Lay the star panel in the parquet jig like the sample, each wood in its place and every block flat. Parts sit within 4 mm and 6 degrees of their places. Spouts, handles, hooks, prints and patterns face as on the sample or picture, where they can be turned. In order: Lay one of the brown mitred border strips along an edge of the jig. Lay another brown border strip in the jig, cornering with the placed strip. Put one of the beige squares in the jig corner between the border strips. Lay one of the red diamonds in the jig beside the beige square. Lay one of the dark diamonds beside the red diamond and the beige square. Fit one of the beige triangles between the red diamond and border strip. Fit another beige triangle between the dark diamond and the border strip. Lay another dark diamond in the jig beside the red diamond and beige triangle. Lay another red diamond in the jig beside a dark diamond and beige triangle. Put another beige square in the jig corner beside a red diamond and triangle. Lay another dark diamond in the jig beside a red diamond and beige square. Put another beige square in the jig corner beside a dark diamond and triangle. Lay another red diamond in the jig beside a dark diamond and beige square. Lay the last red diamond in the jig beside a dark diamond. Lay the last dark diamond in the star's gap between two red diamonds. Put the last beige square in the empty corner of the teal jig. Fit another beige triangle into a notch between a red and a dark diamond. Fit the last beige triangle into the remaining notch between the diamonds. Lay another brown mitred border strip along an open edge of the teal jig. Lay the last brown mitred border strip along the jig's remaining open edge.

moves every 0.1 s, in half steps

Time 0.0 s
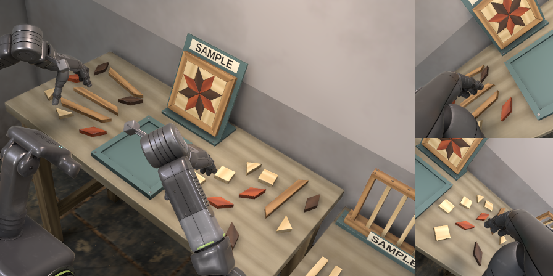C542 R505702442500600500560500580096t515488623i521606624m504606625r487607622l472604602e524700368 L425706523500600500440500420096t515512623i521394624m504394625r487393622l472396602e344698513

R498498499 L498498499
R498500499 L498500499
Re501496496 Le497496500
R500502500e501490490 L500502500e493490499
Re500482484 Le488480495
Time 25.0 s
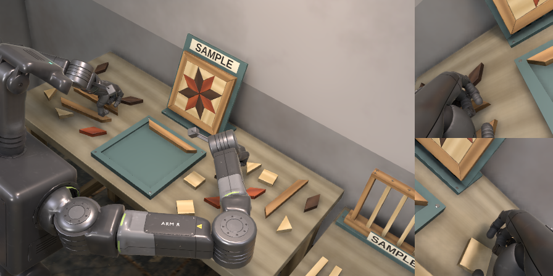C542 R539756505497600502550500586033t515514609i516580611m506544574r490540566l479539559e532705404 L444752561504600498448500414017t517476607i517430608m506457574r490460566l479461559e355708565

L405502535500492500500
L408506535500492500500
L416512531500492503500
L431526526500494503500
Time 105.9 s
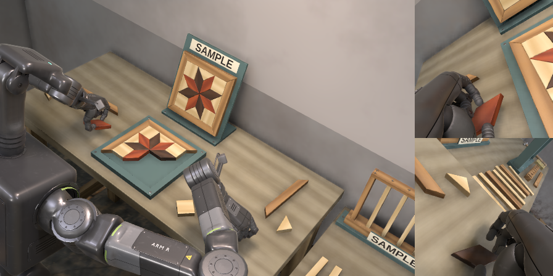C542 R542758448502600503592500460025t516519606i516574607m506543574r490540566l479539559e525704379 L440751541503600499451500413017t517476607i517432608m507457565r490459558l479459553e362718565

L558486462500536500500
L560492459500538500500
L560496459500538500500m500499499r499499499l500499499
L560498459500538500500
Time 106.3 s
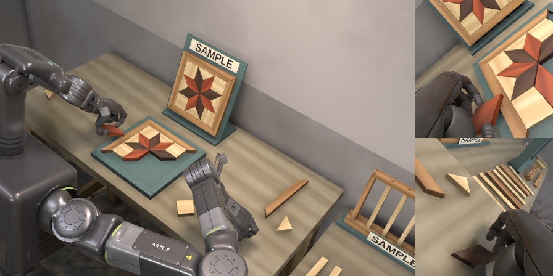C542 R542758448502600503592500460025t516519606i516574607m506543574r490540566l479539559e525704379 L452750533501600498431500428017t517476607i517432608m507456563r490458557l478458551e372718565

L560498459501538498500
L559498461501538498500
L559498461500538500500
L559498461500538500500
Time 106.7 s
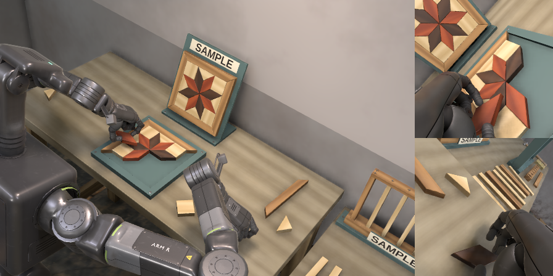C542 R542758448502600503592500460025t516519606i516574607m506543574r490540566l479539559e525704379 L464750525500600498415499448017t517476607i517432608m507456563r490458557l478458551e382719564

L560498459498538499500
L559498461500536497500
L558500462501536498500
L555502463501536498500
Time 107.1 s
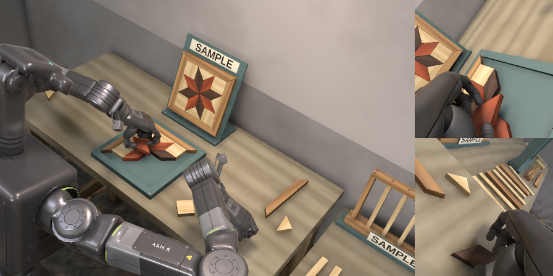C542 R542758448502600503592500460025t516519606i516574607m506543574r490540566l479539559e525704379 L476750518500600499404500471017t517476607i517432608m507456563r490458557l478458551e391720561

L551504464500534500500
L544506469500530500500
L533512476500522500500
L523516482498514499500
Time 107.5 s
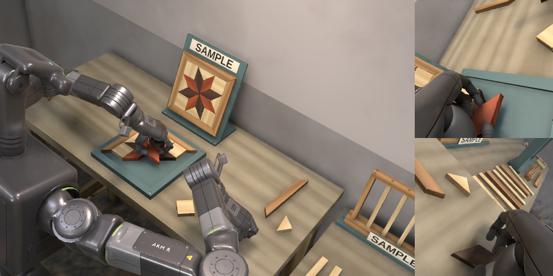C542 R542758448502600503592500460025t516519606i516574607m506543574r490540566l479539559e525704379 L485752512499600499401499489017t517476607i517432608m507456563r490458557l478458551e399721558

L511510491500508497500
L501502498
L497498500
hold
hold
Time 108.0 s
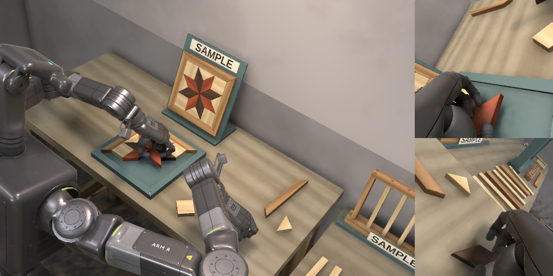C542 R542758448502600503592500460025t516519606i516574607m506543574r490540566l479539559e525704379 L486753511500600499400500492017t517476607i517432608m507456563r490458557l478458551e399722557

R497508500 L497502500494500500500
R497520500 L499508502487502500500
R497522500 L497514503488502498500
R497516500 L497514503
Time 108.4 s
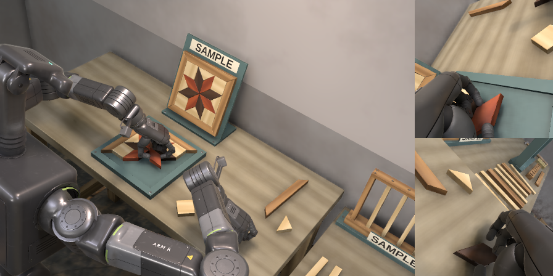C542 R542761448502600503592500460025t516519606i516574607m506543574r490540566l479539559e525704379 L486755511500600493400500492017t517476607i517432608m507456563r490458557l478458551e398725557

L497512503
L499510504500500500500
L499508507
L498504509
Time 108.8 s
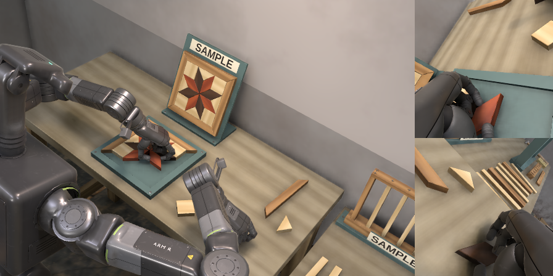C542 R542762449502600503592500460025t516519606i516574607m506543574r490540566l479539559e525705379 L486758512501600493400500493017t517476607i517432608m507456563r490458557l478458551e397727558

hold
hold
hold
Rt501503500i501496500 Lt500495498i501506498
Rt501509500i501491500 Lt500499500i500502500
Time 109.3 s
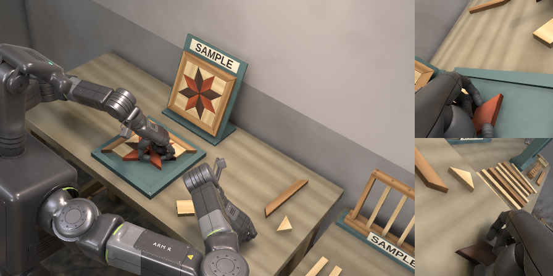C542 R542762449502600503592500460024t516520606i517573607m506543574r490540566l479539559e525705379 L486758513501600492400500493017t517476607i517432608m507456563r490458557l478458551e396727558

Rt501504501i500499500 L497496500t500501500i500499500
Rt500502499i500498499m500500499r500500499l500500499 L497492500t500502500i500498500
Rt500501499m500500497r500500497l500500498 L497488500t500503500i500497500
Rt500502499i500497499l501500497 L498480499t499505500i499494500m500501504r500501504l500500502
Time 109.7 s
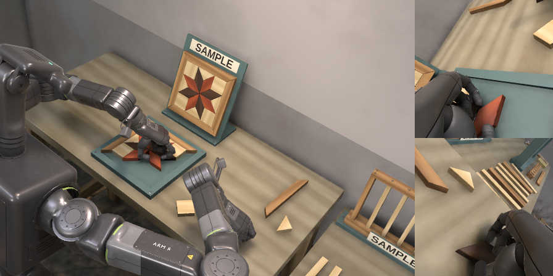C542 R542762449502600503592500460017t517524606i517569607m506543573r490540564l478539558e525705379 L486757513501600493400500493020t517478607i517430608m507456563r490458557l478458551e396726558

Rt500503500i500497500m500500497r500500497 L493476502t499503499i499495499m500501507l501502505
Ri500496500m500500497r500501498l500501498 L478474513500502500500m500501507l500502503
Rt501504499i501495499r500501498 L460480529500504500500m500500506r501502504l501502505
Rt501505498i501495498m500500498r500501498l500501498 L441486545500506500500m500500504
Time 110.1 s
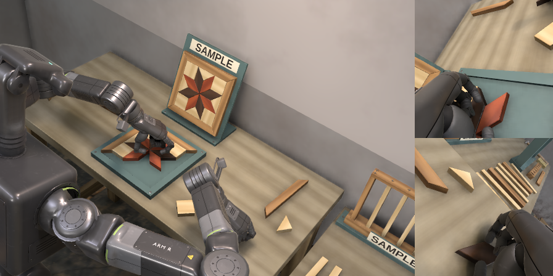C542 R542762449502600504592500460017t517524606i517569608m506543569r490541561l478540555e525705379 L483753515501600493400500494025t516481606i516426608m507457571r490459561l478460556e393724559

R496492499t501506498i501494498m500501498r500501498 L427490556500506500500r500501503l501501503
R497472500t501507498i501493498m500500497r499501498l500500498 L419494562502506501500m500500502r500500502l500500502
R495450503m500500497r499501498l500500498 L416496563503508500500l500500501
R488442511500502500500t500508497i501492497m500500497r500501498l500501498 L416498563503508500500r500499501
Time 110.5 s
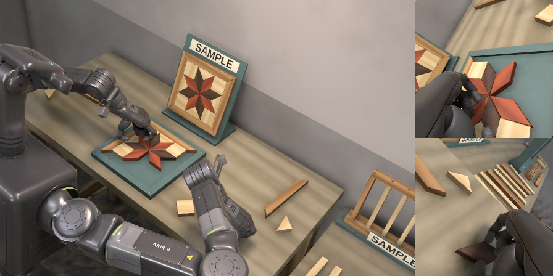C542 R542758449502600504592500460017t517524607i517568608m506544566r490542559l478541553e525704379 L468752527500600494400500498025t516481606i516425608m507457574r490461565l479461559e375725564

R476450519 L421498559502506501500r500499501
R466464531500504500500t500509497i501491497m500501498r500501498l500501499 L426498558502506501500
R457476539500506500500 L428498555502506501500
R449488546500506500500 L431498552500506500500
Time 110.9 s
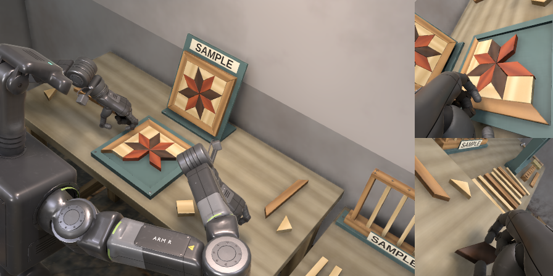C542 R536751454502600504591500458017t517524607i517568608m506545563r490543557l478542552e527700386 L453752539500600495400500503025t516481606i516425608m506457574r491460566l479461559e357724564

R445492550500506500500 L435498550500506500500
R441496552499506502500 L437498547502506501500
R441496555499508502500 L439500545502506501500
R437498557499508502500 L440498546
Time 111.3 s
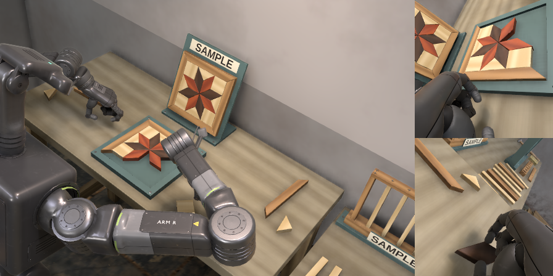C542 R525750464501600503589500454017t517524607i517568608m506545563r490543556l478542551e531696403 L441752548500600496400500507025t516481606i516425608m506457574r491460566l479461559e342723561

R436498558500508500500 L441498545501504498500
R434498560500508500500 L440498544503506500500
R436498558500508500500 L440498544
R436498558500508500500 L441498545502506501500
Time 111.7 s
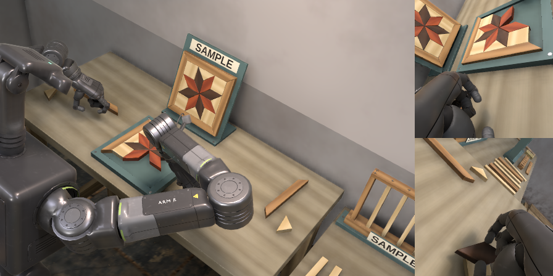C542 R513750476502600502586500449017t517524607i517568608m506545563r490543556l478542551e530692423 L429752557500600497400500510025t516481606i516425608m506457574r491460566l479461559e330721557

R436498558499508502500 L443498543
R436498558499508502500 L440498544500506500500
R436498558500508500500 L439498545500506500500
R436498558502508501500 L439498545503506500500
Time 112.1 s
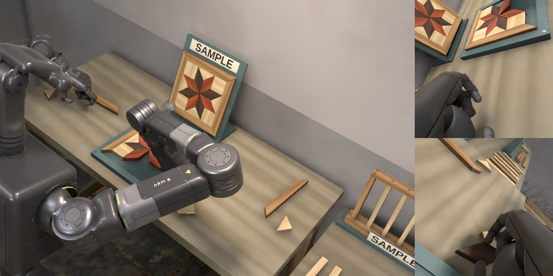C542 R500750488502600501583499444017t517524607i517568608m506545563r490543556l478542551e524689442 L418752567500600497401500514025t516481606i516425608m506457574r491460566l479461559e321719553

R435498563502508501500 L439498545503504500500
R432500563502508501500 L437496547503504500500
R432500563500508500500 L436496548502506501500
R434504560499508502500 L432500550502506501500
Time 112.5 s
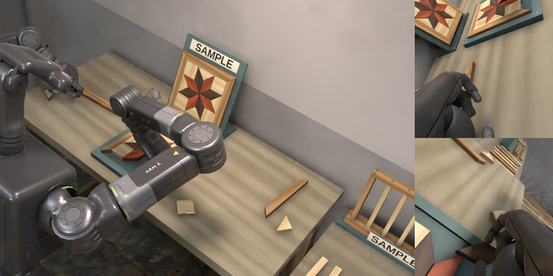C542 R487750501502600501579500439017t517524607i517568608m506545563r490543556l478542551e514689458 L405752576500600499401500517025t516481606i516425608m506457574r491460566l479461559e315716549

R442508553500508500500 L434502551502506501500
R454514540502506501500 L435506550503506500500
R470516527502504501500 L440512544503506500500
R485510511 L449524536
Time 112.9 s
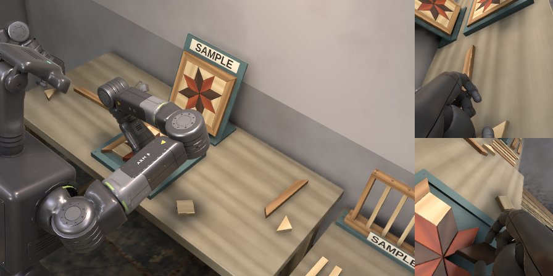C542 R477753510501600501577499436017t517524607i517568608m506545563r490543556l478542551e506690469 L392754587500600500402500521025t516481606i516425608m506457574r491460566l479461559e311714546

R496504502 L463530526500504500500
L481522513
hold
hold
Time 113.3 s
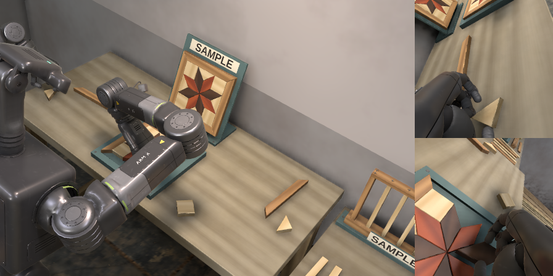C542 R477753511501600501577500436017t517524607i517568608m506545563r490543556l478542551e505691470 L387758590501600500403501523025t516481606i516425608m506457574r491460566l479461559e310714545

hold
R500500497501500498500
R497506495505500497500
R496512492507498495500
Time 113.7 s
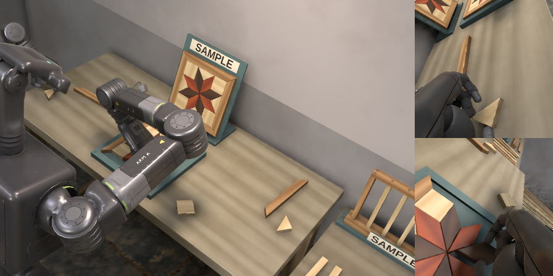C542 R476754511502600502577500436017t517524607i517568608m506545563r490543556l478542551e505691470 L388758590500600500403500523025t516481606i516425608m506457574r491460566l479461559e311714545

R498514493505498497500
R503514497
R505512504
R505508509
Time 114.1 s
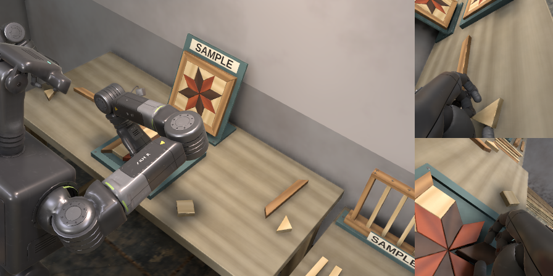C542 R477757511504600504577500436017t517524607i517568608m506545563r490543556l478542551e506693470 L388758590500600500403500523025t516481606i516425608m506457574r491460566l479461559e311714545

R505504512
R504502508
R503500503
hold
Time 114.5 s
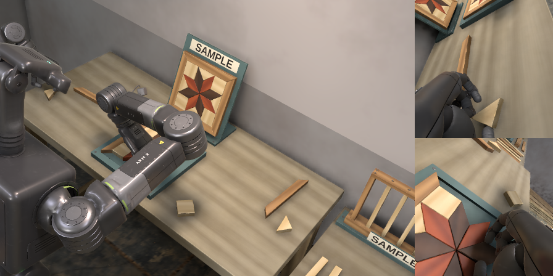C542 R477758513504600504577500436017t517524607i517568608m506545563r490543556l478542551e505693471 L388758590500600500403500523025t516481606i516425608m506457574r491460566l479461559e311714545

hold
Rt500506498i501494498
Rt500501500i500499500
R501496498t500499500i500501500
R500492497t500498500i500502500
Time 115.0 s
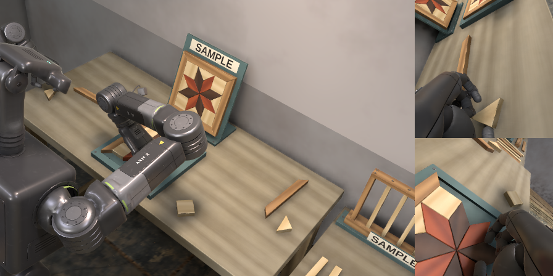C542 R478758513504600504577500436018t517524607i517569608m506545563r490543556l478542551e505693471 L388758590500600500403500523025t516481606i516425608m506457574r491460566l479461559e311714545

R500488497t500497500i500503500
R500480497t499494500i499507500m500499505r500500503l500499501
R504476493501502498500t498490503i498510502m500498507r500498506l501497503
R513476482501508498500t499493503m500498507r500499503l501497504
